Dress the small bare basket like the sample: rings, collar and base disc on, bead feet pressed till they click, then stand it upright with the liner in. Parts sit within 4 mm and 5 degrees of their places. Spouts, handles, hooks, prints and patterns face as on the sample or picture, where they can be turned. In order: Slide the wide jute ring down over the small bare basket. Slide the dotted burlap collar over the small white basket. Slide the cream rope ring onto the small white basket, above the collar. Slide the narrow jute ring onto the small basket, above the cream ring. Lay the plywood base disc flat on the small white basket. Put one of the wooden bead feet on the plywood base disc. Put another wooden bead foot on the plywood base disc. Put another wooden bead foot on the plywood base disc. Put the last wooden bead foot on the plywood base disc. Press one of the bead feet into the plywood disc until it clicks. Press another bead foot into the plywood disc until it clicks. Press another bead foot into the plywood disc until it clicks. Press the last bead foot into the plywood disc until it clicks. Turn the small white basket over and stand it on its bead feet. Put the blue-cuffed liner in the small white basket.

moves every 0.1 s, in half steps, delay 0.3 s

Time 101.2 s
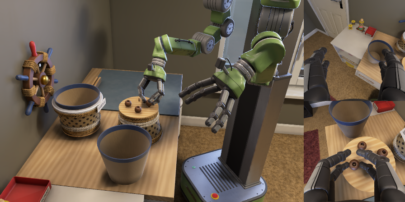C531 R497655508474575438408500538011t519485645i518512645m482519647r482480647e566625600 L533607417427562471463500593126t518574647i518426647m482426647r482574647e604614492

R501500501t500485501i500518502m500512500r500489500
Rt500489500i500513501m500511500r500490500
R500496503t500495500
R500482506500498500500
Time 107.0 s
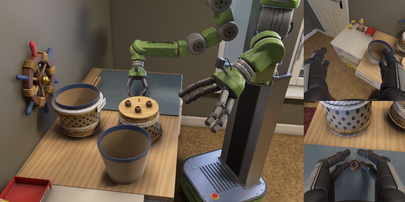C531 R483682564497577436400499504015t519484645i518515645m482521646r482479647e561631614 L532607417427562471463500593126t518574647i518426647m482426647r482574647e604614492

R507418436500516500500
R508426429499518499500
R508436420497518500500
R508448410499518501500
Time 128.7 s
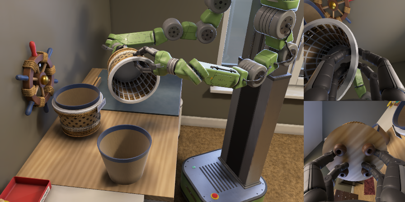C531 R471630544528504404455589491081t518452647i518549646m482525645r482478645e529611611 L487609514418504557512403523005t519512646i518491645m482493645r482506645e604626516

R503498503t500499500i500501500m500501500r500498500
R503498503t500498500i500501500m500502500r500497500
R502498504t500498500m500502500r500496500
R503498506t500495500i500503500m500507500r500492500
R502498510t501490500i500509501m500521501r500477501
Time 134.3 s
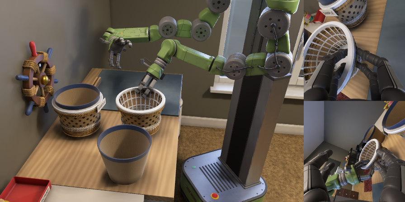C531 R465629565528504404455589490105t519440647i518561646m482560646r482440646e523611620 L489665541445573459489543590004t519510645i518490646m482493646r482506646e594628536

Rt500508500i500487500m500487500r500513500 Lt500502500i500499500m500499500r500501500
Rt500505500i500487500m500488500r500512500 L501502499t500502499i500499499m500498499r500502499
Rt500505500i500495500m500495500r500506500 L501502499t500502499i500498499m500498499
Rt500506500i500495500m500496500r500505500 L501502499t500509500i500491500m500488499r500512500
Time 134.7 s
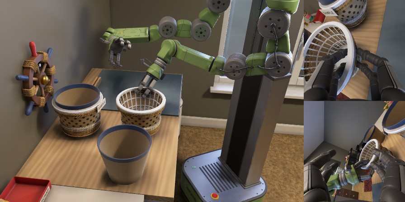C531 R465629566528504404455589490083t519450646i518549646m482548646r482452646e523611620 L489666541445573458489543590007t519512646i518488646m482491647r482508646e594628536

Rt500508500 Lt499515501i500483500m500483500r500520500
Rt500507500i500483498m500484498r500516498 L504490501i500486501m500485501r500518501
Rt500501500i500499500m500499500r500501500 L504476504t500506501i500492501r500509501
Rt500501501r500497501 L503452508m500496500
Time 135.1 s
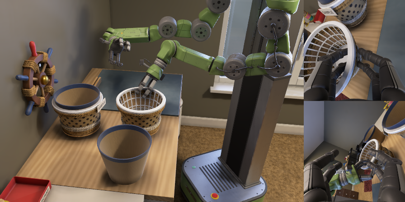C531 R465629565528504404455589490067t519457646i518540646m482540646r482460646e523611620 L489666541445573458489543589019t519519645i518483646m482484646r482515646e594628536

Rm500506501 L501430511
Rt500501500 L499414516
L501412517
L502430513
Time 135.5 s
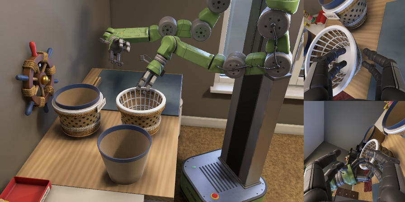C531 R465629565528504404455589490059t519461647i518536646m482537646r482464646e523611620 L489659542445573458489543589039t519528646i518472647m482473647r482528647e593626536

L502454507
L501476501
hold
hold
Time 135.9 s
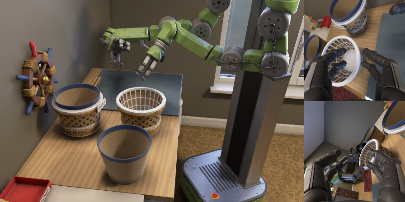C531 R465629566528504404455589490060t519462647i518538646m482538647r482462647e523611620 L489644545445573458490543589039t519528646i518472647m482472647r482528647e590620539

hold
R502500486503502503500t500506500i500494500m500494500r500506500 L503500481501498501500t500495500i500505500m500505500r500495500
R501502469506504505500t500511500i500489500m500489500r500511500 L504500460504496504500t500491497i500514496m500514496r500485496
R503506443510506512500t500512500i500488500m500488500r500512500 L505500429509494508500t500499500i500502500m500501500r500498500
R501508422515510516500t500501500i500498500m500498500r500502500 L505502405513492509500t500496500i500506499m500506499r500494499
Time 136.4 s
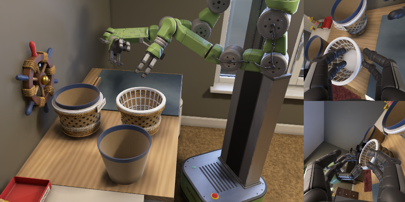C531 R465629565528504404455589490060t519462647i518538646m482538647r482462647e523611620 L488642545445573458490543589039t519528646i518472647m482472647r482528647e589619539

R500510408518512519500t500511497i500484496m500484496r500516496 L506502389516492512500t500486496i500519493m500519493r500481493
R500512402519514520500t500503500i500498500m500498500r500503500 L504502385515490513500t500498500i500503500m500503500r500497500
R498514401521514522500t500502500i500497500m500497500r500503500 L504502385515490513500t500506502i500492503m500492503r500508503
R498512401521514522500t500514496i500481494m500481494r500520493 L504504385513490512500r500514504
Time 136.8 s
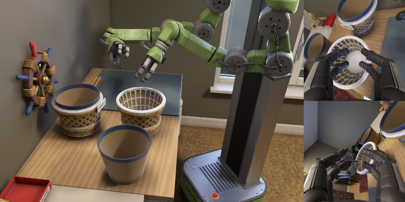C531 R464631555524512404448586498039t519473647i518528646m482527647r482472647e527614616 L489642532444573460484537591027t519522646i518479646m482479645r482521646e593622533

R498512401521516522500t500500501i500500501m500501501r500499501 L504502385513490512500
R498512401521516522500m500505502r500495502 L506504386515488513500i500497500r500503500
R499514400521516522500 L506502386515488513500
R499512400522516523500 L504502385515490513500
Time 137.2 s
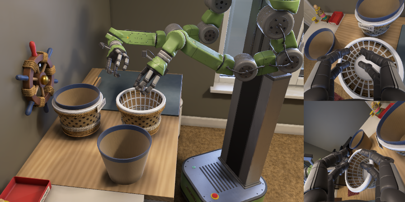C531 R463634534512529405437576515022t519480645i518518645m482518645r482482645e532617607 L489643508440572465475525594026t519522646i518480646m482480646r482520646e600625526

R499514400522514523500 L504502385515490513500
R497512400521514522500 L504504385516490512500
R498514401521516522500 L505504388515490511500
R499512400521516522500 L503500387513490512500
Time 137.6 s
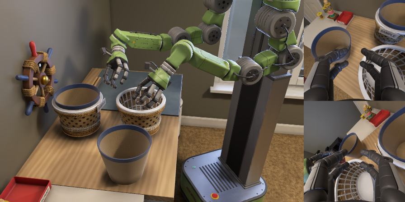C531 R463638513496544410428562533029t519477647i518522647m482522647r482478647e536618598 L490644484436570468466511593030t519523647i518477646m482477647r482523646e601626520

R499514400521516522500 L505502388515488513500
R498514401521514522500 L505502388515488513500
R500514405519514520500 L505502391513490512500
R499512415516512518500 L505502399512492511500
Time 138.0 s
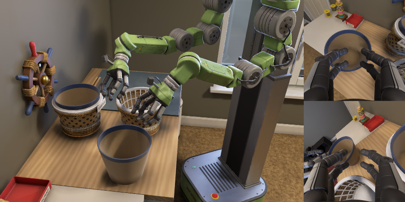C531 R461641492480555419424544548030t519477647i518522647m482523647r482478647e537616586 L490645459432568471459497591030t519523647i518477646m482477647r482523646e598626513

R500508438512510514500 L505500423509492508500
R502502462509508508500 L503498452506494505500
R503500484504504504500 L502498480
hold
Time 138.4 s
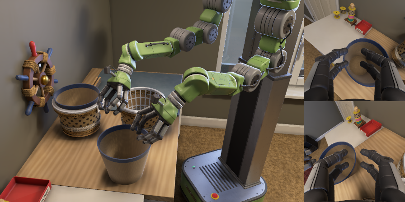C531 R460645472465562429424525560030t519477647i518523647m482523647r482478647e537610571 L491646436428564473453484587030t519523647i518477646m482477647r482523646e593624502

hold
hold
hold
hold
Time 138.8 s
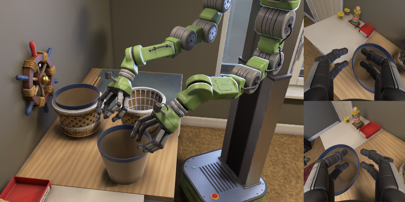C531 R460646466460563433425520563030t519477647i518522647m482523647r482478647e537607566 L492646428427563474452480585030t519523647i518477646m482477647r482523646e592623498

R500500503 L502498504
R499500507 L499496507
L499496507
hold
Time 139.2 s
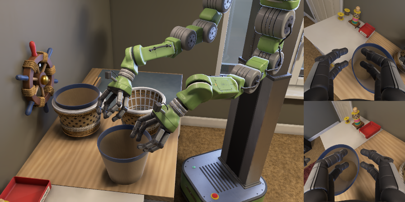C531 R460645466460563433425520563030t519477647i518522647m482523647r482478647e537607566 L491646429427563473452480585030t519523647i518477646m482477647r482523646e592623498

hold
hold
R500508503t500506500i500495500m500495500r500505500 L500510503t500495500i500504500m500505500r500496500
R497522506 L499522504i500505500r500495500
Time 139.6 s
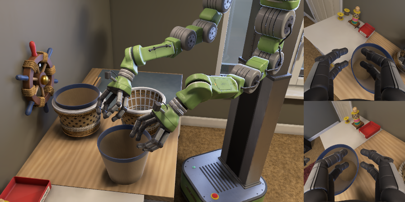C531 R460646467460563433425520563030t519477647i518522647m482523647r482478647e537607566 L491646429427563473452480585030t519523647i518477646m482477647r482523646e591623498

R496540507t500506500i500495500m500495500r500506500 L496540504t500494500m500505500
R496550504t500505498i500494498m500494498r500506498 L496550504500500503500t500499500i500502500m500501500r500499500
R499546504t500511496i500485495m500485495r500515495 L497544506t500493497i500510497m500510496r500490497
R502532504t500499500i500499500m500499500r500500501 L500530503t500499500i500502500m500502500r500498500
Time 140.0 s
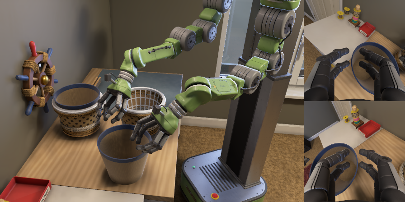C531 R459649467460563433425520563021t519482647i518519647m482519647r482481647e537608566 L491649429427563473452480585022t519519647i518480646m482481647r482519646e592624499

R503522506t500496502r500496502 L501520501t500496499i500505499m500506499r500495499
R502516504t500495502 L503518503t500491497i500511496m500512496r500489496
R502508504i500503501 Lt500502501i500498501m500498501r500502501
Lm500494502
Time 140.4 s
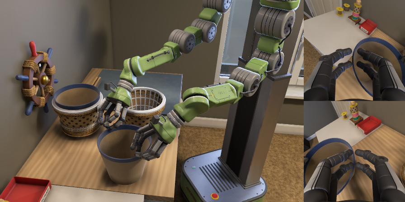C531 R459658467460563433425520563008t519487645i518511645m482511645r482489646e536610566 L490658430427563474452480585012t519514646i518486645m482486646r482514645e592627499

L500498503m500490503r500508503
Lm500496501r500503501
R503498503
hold
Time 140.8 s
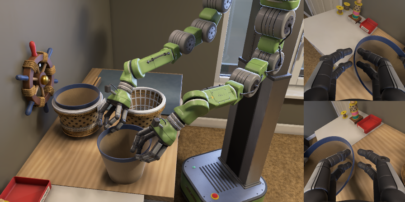C531 R459660467460563433425520563015t519484647i518515646m482515646r482484647e536611566 L490660430427563473452480585013t519515646i518486646m482486646r482514646e592628499

hold
L502496504
R502496504
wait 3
R504498504t500505500i500496500m500496500r500505500 L503498503499500499500t500494500i500505500m500505500r500495500
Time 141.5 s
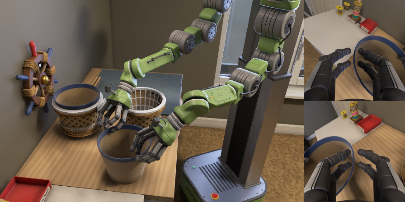C531 R459660467460563433425520563015t519484647i518515646m482515646r482484647e536611566 L490660430427563473452480585016t519516647i518484646m482484647r482516647e592628499

R506498503 L504498501
R506498503t500505500i500496500m500496500r500506500 L506496503t500494500i500505500m500505500r500495500
R506498503t500505500i500495500m500496500r500506500 L506496503t500494500i500505500m500505500r500495500
Rt500505500m500496500r500506500 L506498503t500494500i500505500m500505500r500495500
R506498503t500505500i500495500m500495500r500506500 Li500505500m500506500r500494500
Ri500495500m500495500r500501499 L504498501t500499499i500502499m500502499r500497499
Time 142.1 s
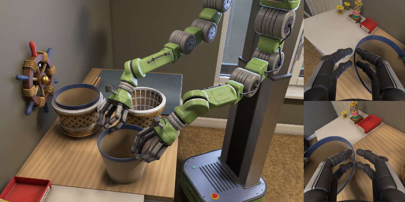C531 R459660467460563433425520563007t519489647i518512646m482512646r482489647e536612566 L490660430427563473452480585005t519510647i518489647m482488647r482512647e592628500

R506496503t500501499i500498499m500498499r500504498 L504496501t500495497i500507497m500506497r500492496
R503486503t500505497i500492496m500492496r500511495 L503486503t500496498i500505498m500504498r500494497
R502468504t500504498i500496498m500496498r500509497 L503470503i500504498m500504498
R502440510m500496498r500508497 L503440508
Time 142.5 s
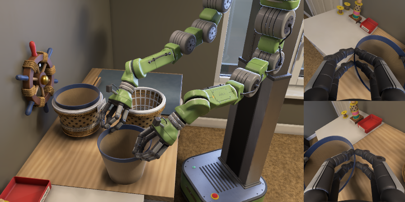C531 R460660467460563433425520563000t519494647i518508647m482509647r482492648e537612566 L491660430427563473452480585000t519506647i518492647m482492647r482509648e593628500

R505416515t500503499 L504414514
R505396524i500496498 L505396524
R507390531 L507390531
R509390538 L509390538
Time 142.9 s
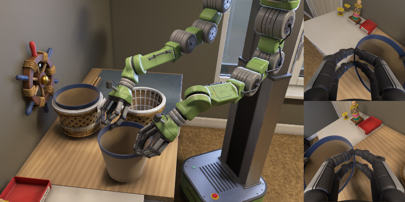C531 R460654467460563433425520563000t519495646i518507646m482508646r482492648e538610567 L491654430427563473452480585000t519505647i518492646m482493646r482508647e593626500

R509394546 L509394543
R513404560 L511402559t500498498i500504498
R515416576 L516414574
R519434593 L519434593
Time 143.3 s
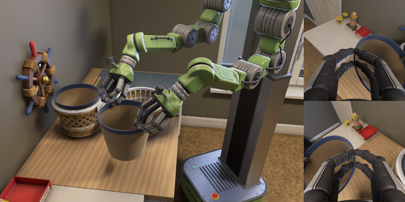C531 R462632473460563433425520563000t519494647i518507646m482508646r482493647e539605571 L493632436427563473452480585000t519505646i518492646m482493646r482508647e593619501

R522452604 L521454605
R522476612 L522476612
R521490614i500497498 L522490615
R521498614 L524500614501502499500
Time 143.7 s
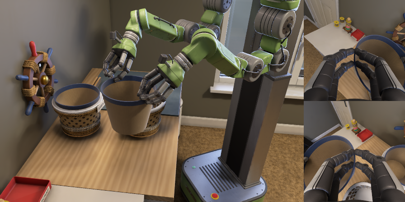C531 R464614488460562433425520563000t519495647i518507646m482508646r482493647e543602579 L495614450427563473451480585000t519506646i518493646m482493646r482508647e595614507

R521500614 L524502614
R522502612t500502499 L524502611
R522502604 L522502604
R517502580 L517502580
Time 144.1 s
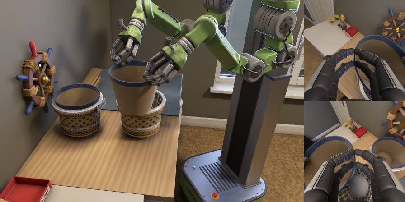C531 R469610511460562433425520563000t519495646i518508646m482508646r482493647e550607593 L499610474427562473452480585000t519506646i518493646m482493646r482508647e600620516

R510502552 L511502553
R504502525 L504502525i500503498
Re473548489 L502502507i500503498e457544496
Re471546484 Li500503499
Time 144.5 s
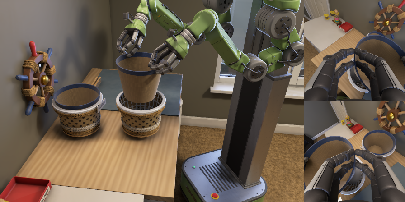C531 R473610532460562433425520563000t519495646i518508646m482508646r482493647e555614603 L503610494427563473452480585000t519506646i518493646m482493646r482509647e606623522

Re472544486
Re472546486
hold
hold
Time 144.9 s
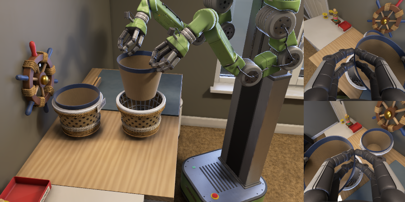C531 R473611535460563433425520563000t519495646i518508646m482508646r482493647e556614604 L504611497427563473452480585000t519505646i518492645m482493646r482509647e601628522

hold
R500516500 L501514499
R500536500501500499500 L501534499
R501562499 L501562499500500497500
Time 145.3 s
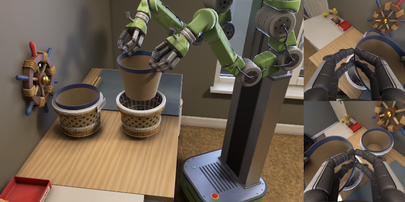C531 R473611535460563433425520563000t519495646i518508646m482508646r482493647e556614604 L504611498427563474452480585000t519505646i518492646m482493646r482509647e601628522

R501584499503500497500 L501584496501500496500
R501600499 L503600497503500497500
R501604499501500499500 L503604497
R500596500 L501596499501500499500
